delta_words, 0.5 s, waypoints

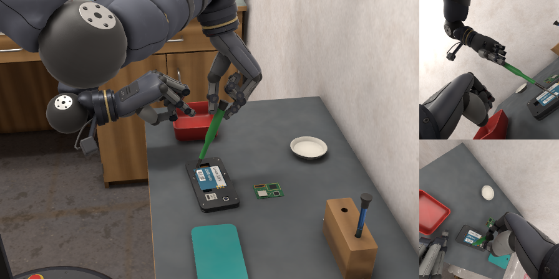R 16 475 805, -37 89 -26, 92 40 4, 3, tips 15 35 125, 15 61 125, 7 45 62, -10 43 56, -22 42 51. L -41 525 882, 80 54 26, -55 83 -1, 0, tips 21 -44 80, 18 -46 124, 6 -43 74, -10 -40 66, -22 -39 59. Base. Camera 1489, 0 56 83, 100 1 0

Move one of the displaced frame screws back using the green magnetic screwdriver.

R left 1 close 3t501511497i502489496m500500500r500499500l501500500 Lt500500500i500499501m500500500r500500500 B500500500
